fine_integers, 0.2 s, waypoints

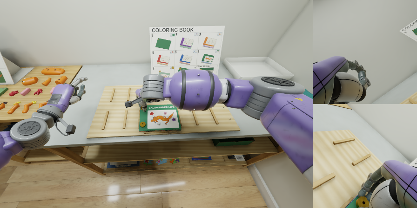R 519 37 42, -1 1 -100, 95 32 -1, 17, tips 15 32 124, 24 63 125, 7 63 125, -10 42 56. L 552 293 114, 75 -8 -66, -66 7 -75, 0, tips 33 -78 95, 29 -110 121, 5 -40 64, -10 -38 59. Base. Head -3 49. Camera 178 -5 458, 65 -4 -76, -6 -100 0
51864,3708,4209,-18206,-25457,-31,1659,1461,3155,12427,2383,6312,12516,652,6316,12515,-990,4248,5620,55242,29344,11417,-16380,18211,-8177,0,3254,-7824,9475,2898,-10990,12113,528,-4045,6397,-969,-3755,5865,0,0,0,-604,8619

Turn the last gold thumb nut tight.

52097,3699,4219,-24120,-19990,5,176,1600,4382,12087,2295,5645,12326,596,5805,12309,-986,4212,5640,55277,29333,11390,-16378,18212,-8181,0,3249,-7827,9480,2905,-10958,12116,528,-3995,6421,-967,-3758,5857,-3,0,0,-618,8618
